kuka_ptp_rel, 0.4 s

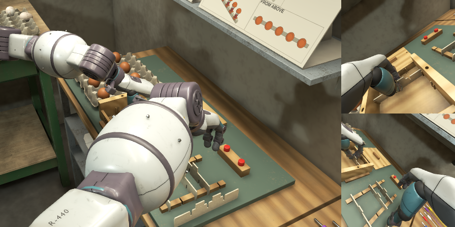R joints 120 75 -94 111 74 -52 24, 719 -383 174, 1 -1 -100, 96 29 0, 102, tips 22 -4 153, 30 118 155, 6 120 154. L joints 91 27 -73 104 31 -80 64, 763 -54 67, 5 -2 -100, -99 15 -6, 1, tips 21 -48 153, 29 -70 155, 5 -69 154. Torso joints 419. Base. Camera 258 -919 801, 47 66 -58, 83 -56 2

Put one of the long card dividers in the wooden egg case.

R: GRIP(70.3)
R: SET_thumb({thumb_x 0.1, thumb_y 14.3, thumb_z 0.4})
R: SET_index({index_x -0.1, index_y -13.1, index_z 0.2})
R: SET_middle({middle_x 0.1, middle_y -14.1, middle_z 0.0})
L: GRIP(16.7)
L: SET_thumb({thumb_x -0.1, thumb_y 10.6, thumb_z 0.0})
L: SET_index({index_x 0.1, index_y -9.0, index_z 0.3})
L: SET_middle({middle_x -0.1, middle_y -9.2, middle_z 0.3})
